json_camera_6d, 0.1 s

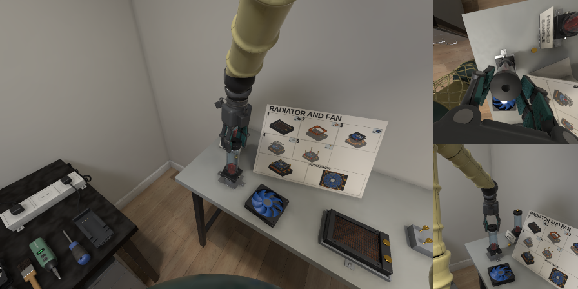R 61 -8 611, 0 77 64, 87 -32 39, 53. Base. Camera 587, 0 -77 -64
{"arm": {"position": [0.061, -0.008, 0.611], "rotation": [-0.500, -0.551, 0.669, 0.866, -0.317, 0.387], "gripper": 0.053}, "base": [0.000, 0.000, 0.000]}

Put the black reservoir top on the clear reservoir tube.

{"arm": {"position": [0.061, -0.011, 0.609], "rotation": [-0.454, -0.567, 0.688, 0.891, -0.287, 0.351], "gripper": 0.043}, "base": [0.000, 0.000, 0.000]}
